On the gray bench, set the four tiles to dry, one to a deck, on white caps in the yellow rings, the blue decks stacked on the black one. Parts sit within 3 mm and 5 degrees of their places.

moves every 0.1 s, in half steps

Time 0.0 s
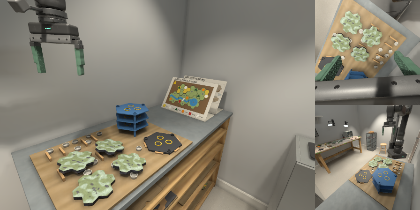C519 R430518360500600500400500506110e356458306

R497500499
B498499501
B494495503
B489490506
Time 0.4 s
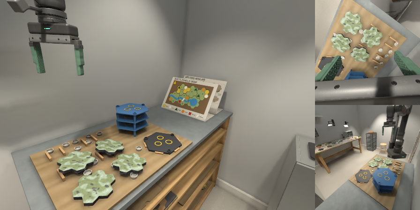C519 R431518359500600500400500505110e356458305

B483484510
B477479513
R501498497 B471474515
R501498497 B467470518
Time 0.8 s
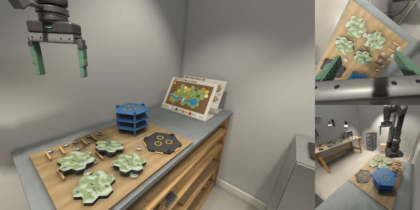C519 R437518351500600500400500501110e364458295

B463466521
B459463523
B455460524
B453457526
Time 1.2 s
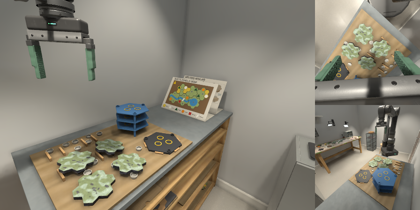C519 R448518338500600500400500494110e378458278

B451455528
B449453529
B448452529
B448452529
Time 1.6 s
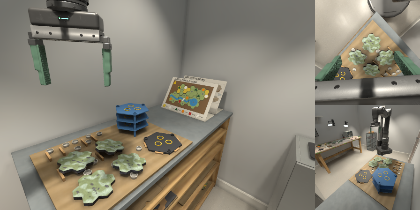C519 R463517323500600500401500485110e398458257

B448452529
B449453529
B451454528
B453457526
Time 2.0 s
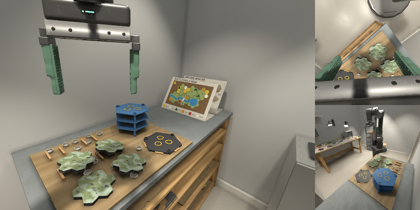C519 R477517311500600500402500478110e421458238

B455459525
B458462523
B462466521
B467470518
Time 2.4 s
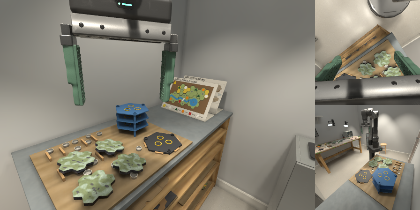C519 R491518301500600500404500471110e440458224

B471474516
B476479513
B482484510
B488488507
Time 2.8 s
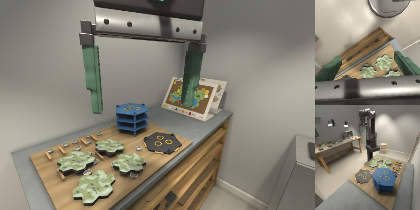C519 R500517295500600500406500467110e451458217

B493493504
B498497502
B501495502
B503489504
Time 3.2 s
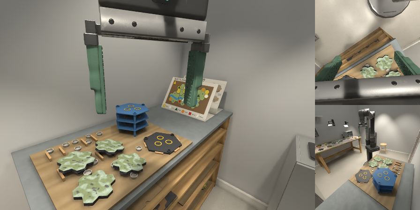C519 R501517296500600500406500466110e454458216

B505482506
B506475508
B508469510
B510464512
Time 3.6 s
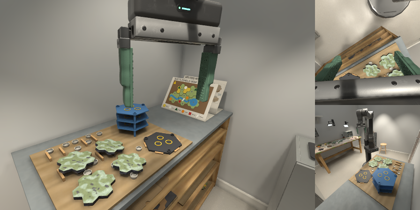C519 R508517304500600500407500464110e462458222

B511459514
B512454516
B514449518
B515444519
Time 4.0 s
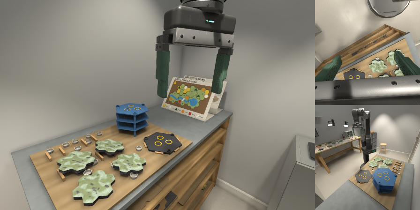C519 R519517317500600500409500460110e478458234

B516441520
B517438521
B518435522
B519433523
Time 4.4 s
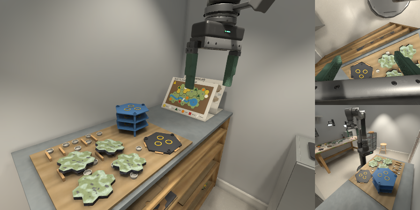C519 R535517340500600500412500453110e498458252

B519432524
B519431524
B519430524
B520430524
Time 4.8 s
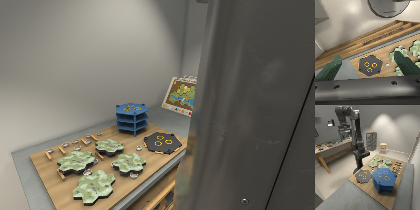C519 R550518364500600500415500447110e519458273

B519431523
B519432523
B518434522
B517437522
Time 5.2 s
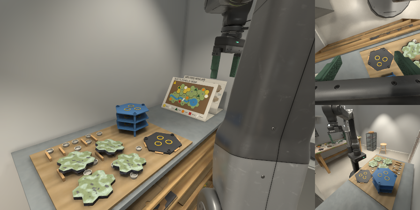C519 R563518388500600500419500441110e538458296

B516441520
B516444519
B515448518
B513452517
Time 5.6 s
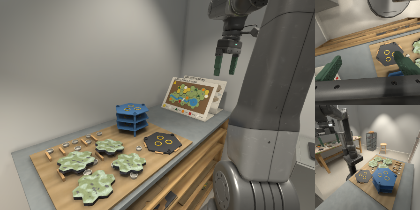C519 R572518409500600500423500436110e553458316

B511457515
B510462512
B508468510
B507474509
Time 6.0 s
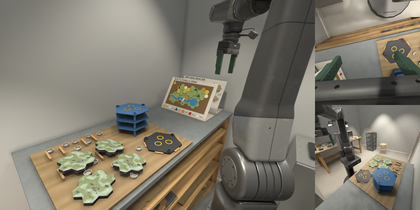C519 R577518422500600500425500434110e563458329

B505481507
B504487505
B502493503
hold
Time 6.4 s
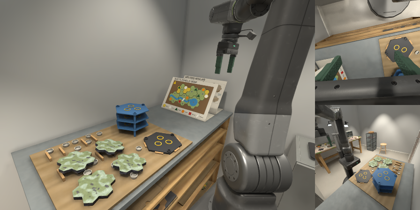C519 R578518427500600500426500433110e566458335

hold
hold
hold
hold
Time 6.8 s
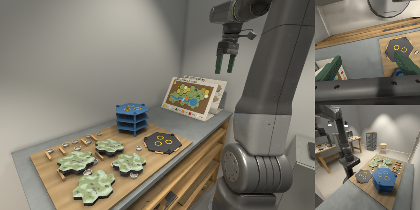C519 R578518426500600500426500433110e566458335

hold
R493478499500500500460
R481462497500502500460
R445470492500506500460
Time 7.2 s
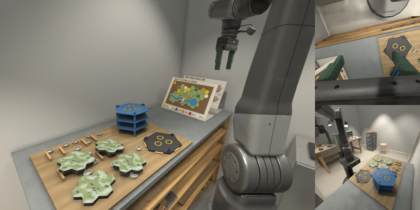C519 R575513426500600500425500434089e566458335

R411488489500508500460
R393510487500514500462
R391528488500520500500
R391534488500522500500
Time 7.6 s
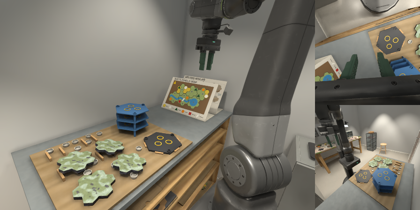C519 R553516424501600500418501443040e565458333

R391534488501524502500
R391536488501528502500
R391536488501528502500
R390538489499526503500
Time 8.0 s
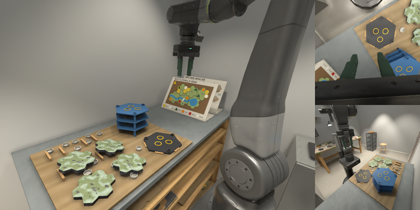C519 R529523422501600500408501460040e562458335

R391536488498526501500
R391536488500528500500
R391536488501528502500
R391536488501526502500
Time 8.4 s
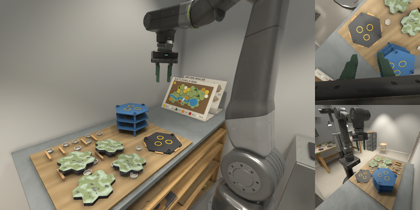C519 R506531420501600500402501479040e555459341

R392536490501526502500
R392536490499528503500
R392536490499528503500
R391536488501526502500
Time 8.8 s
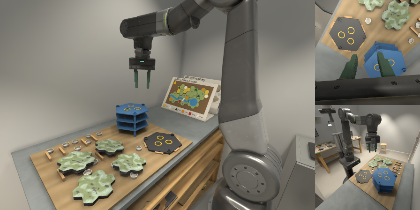C519 R482539418500600500400500500040e542463348

R393534487500526500500
R394534489500526500500
R394536489501528502500
R394534489501528502500
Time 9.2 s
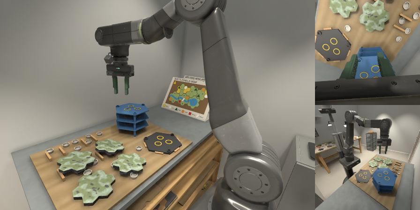C519 R461546416501600500402501517040e526469354

R394534489501526502500
R394534489501526502500
R396534488501526502500
R398538488499526503500
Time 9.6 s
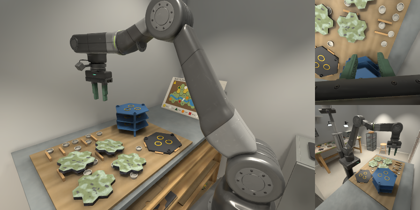C519 R434555414501600500408501539040e509479358

R403548490499526503500
R423568492500526500500
R448588493500526500500
R477602496501524502500
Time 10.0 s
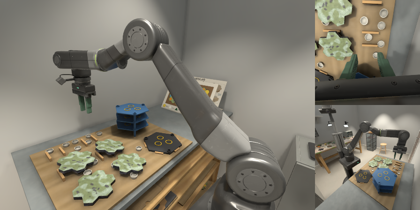C519 R419571412501600499418501557040e494492361

R496608500501520502500
R504610500501514502500
R504606500501510502500
R502584499
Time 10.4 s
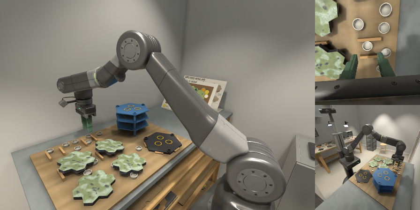C519 R419595412500600500424500565040e489499363

R502556499
R504528498500500500500
hold
hold
hold
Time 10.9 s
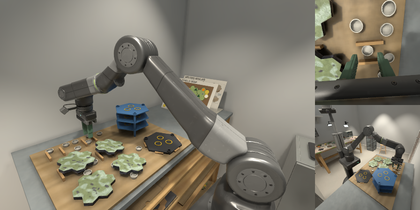C519 R419601412500600500424500565040e487502364

R503498501
hold
R504496500
R504496500
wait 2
R502510499
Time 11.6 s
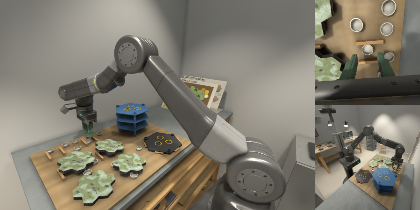C519 R419600412500600500424500565040e487502364

R503522501
R503534501
R503536501
R504530498
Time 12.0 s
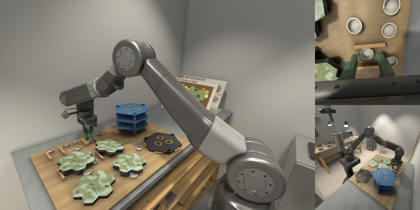C519 R419607413500600500424500565040e485505365

R504518498
R502508499
hold
hold
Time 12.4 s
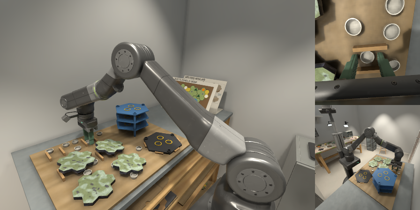C519 R419610413500600500424500565040e484506365

R502496499500500500484
hold
hold
hold
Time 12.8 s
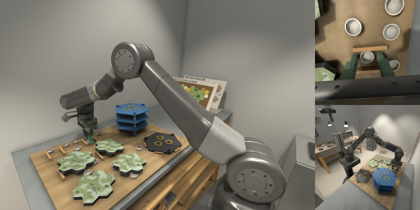C519 R419610413500600500424500565030e484506365

hold
R504498500
hold
hold
hold
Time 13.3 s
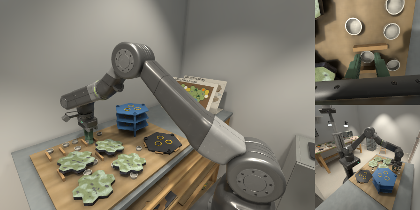C519 R419610413500600500424500565028e484506365

R502480499
R504458500
R519430503
R536416505
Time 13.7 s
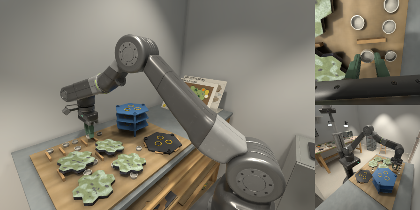C519 R421599413500600500424500565028e488501364

R563426507
R587450508
R603474508
R607490508
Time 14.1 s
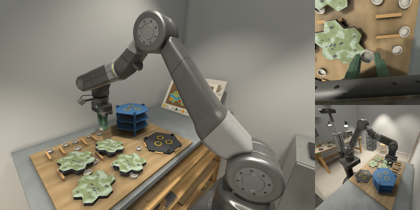C519 R440590414500600500424500565028e501487362

R609500508
R607502508
R606502506
R608502506
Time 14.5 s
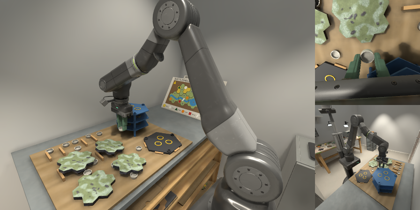C519 R464591416500600500424500565028e514478362

R608502506
R607502508
R607504508
R608504506
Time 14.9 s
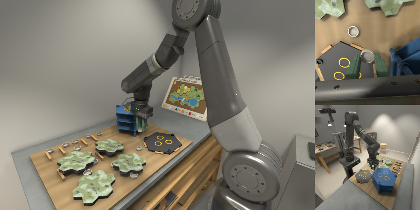C519 R487592417500600500424500565028e526472362

R606502506
R606504506
R606512506
R602520506
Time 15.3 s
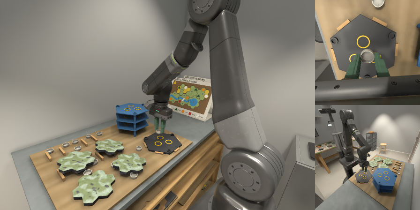C519 R510594419500600500424500565028e536468362

R584540505
R564556502
R535552501
R511536500
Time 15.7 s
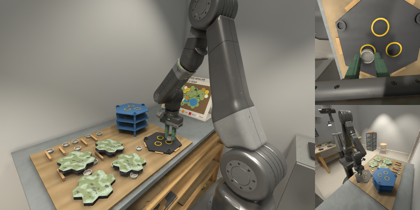C519 R522604419500600500424501565028e538470368

R501518497
R499504498
hold
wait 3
R500500496
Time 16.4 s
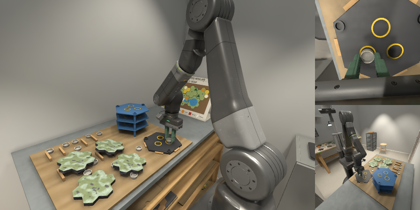C519 R521606419500600500424500565028e536471370

R498500496
hold
hold
R501498497
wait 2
R500502500
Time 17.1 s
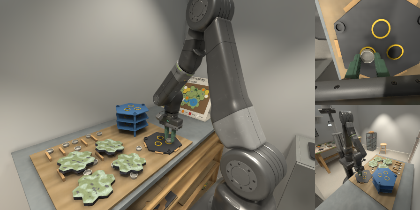C519 R521606419500600500424500565028e536471369

R500504500
R501506497
R501506497500500500512
hold
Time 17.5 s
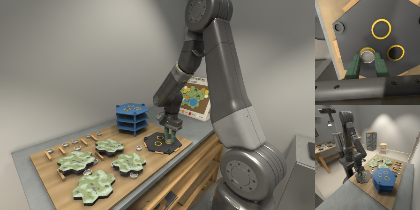C519 R521607419500600500424501565028e536471370

hold
hold
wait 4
R502498499500500500485
hold
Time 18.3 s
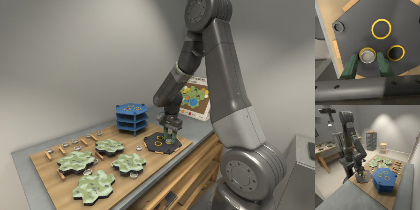C519 R521607419501600499424501565040e536472371

hold
R499500498
hold
hold
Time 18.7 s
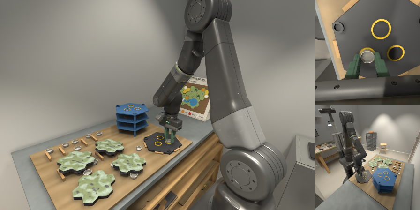C519 R521607419501600500424501565028e535472371

R501500497500500500496
hold
hold
R500498500
R501498502500500500513
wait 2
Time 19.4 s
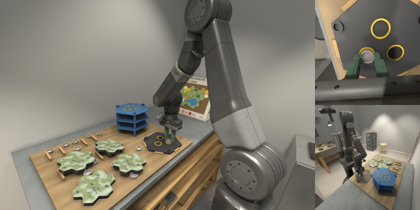C519 R521607419501600499424501565028e536472371

hold
hold
hold
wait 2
R501484497
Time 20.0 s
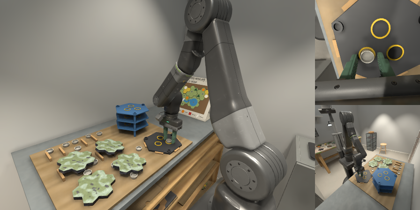C519 R521607419501600499424501565041e536472371

R496468495
R470460484
R444462473
R425474464
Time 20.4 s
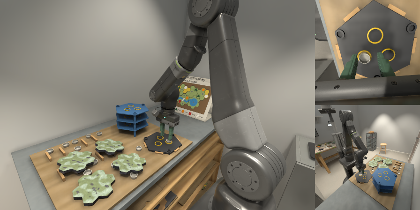C519 R516601417501600500424501565041e536469364

R417488460501500502500
R414496459
R414498459
R417504460
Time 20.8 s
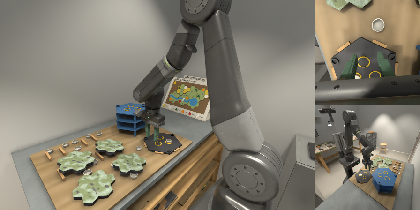C519 R496598408500600500424500565041e529469359

R422510463
R446516474
R473520487
R493514494
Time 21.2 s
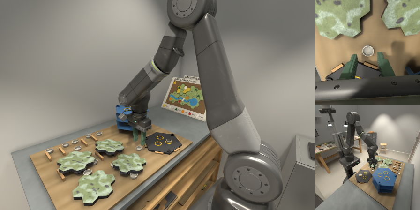C519 R484601403500600500424500565041e522472358

hold
hold
hold
hold
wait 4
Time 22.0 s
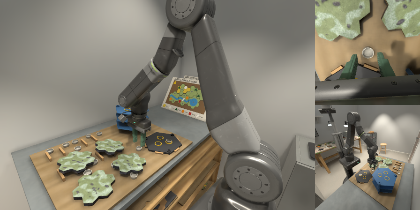C519 R483602403500600500424500565041e521472358

R503518501
R503534501
R501536502
R502526499
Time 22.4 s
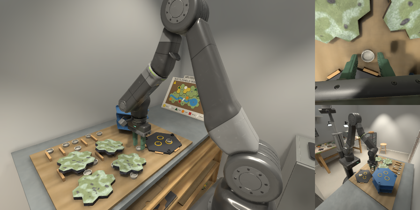C519 R483608403500600500424500565041e518475360

hold
R502502499
hold
R500498500500500500484
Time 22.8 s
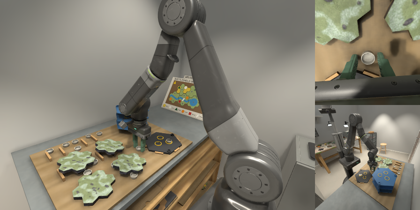C519 R483610403500600500424500565041e517476361

hold
hold
hold
hold
hold
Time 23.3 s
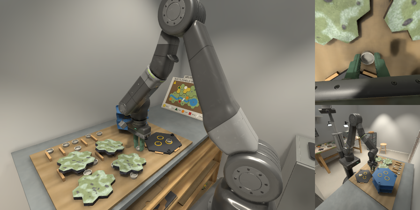C519 R483610403500600500424500565028e517476361

R504478500500500500496
R512458508
R537454532
R563464559
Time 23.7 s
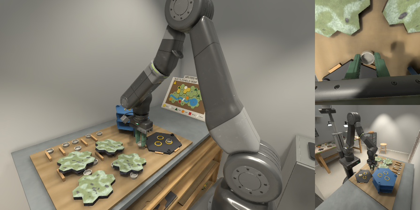C519 R487603406500600500424500565028e522473360

R578478574
R581490577
R578504576
R571514568
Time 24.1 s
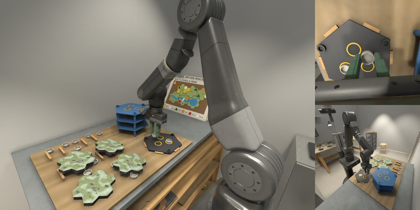C519 R504601423500600499424500565028e530472368

R545524542
R517528515
R502518499
hold
